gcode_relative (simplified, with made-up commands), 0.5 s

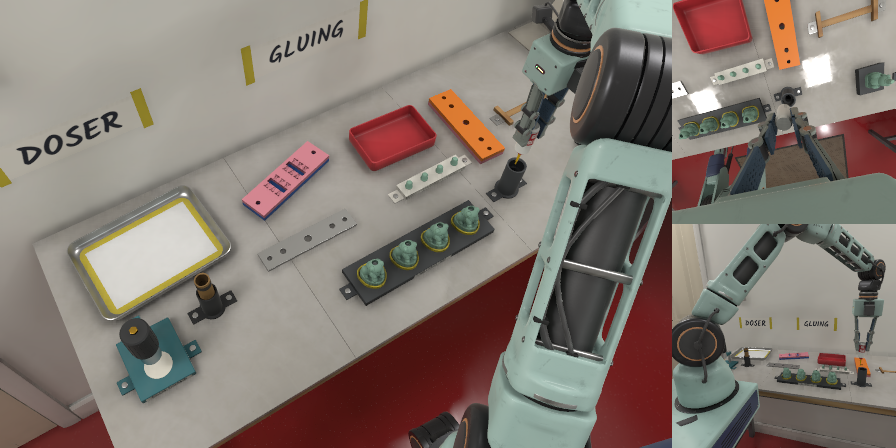R 416 -418 181, 1 1 -100, 1 -100 -1, 25. Base. Camera 37 204 906, 45 -29 -84, -52 -85 1

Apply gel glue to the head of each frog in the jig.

G91 G1 X1.1 Y-7.3 Z-39.3 A0.0 B0.0 C0.0 S18.9
